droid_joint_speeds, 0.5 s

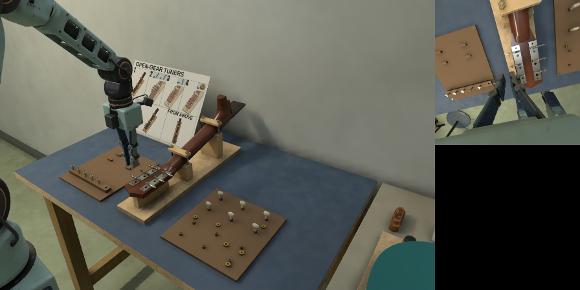R joints -37 27 -17 108 11 46 8, 459 184 127, 1 0 -100, 10 -99 0, 14. Torso joints 404. Base. Camera -5 -602 672, 64 59 -50, 67 -74 -2

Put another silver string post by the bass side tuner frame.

[-0.36, 0.11, 0.09, 0.01, 0.00, -0.13, 0.44, 0.90, 0.000, 0.000, 0.000, 0.000]
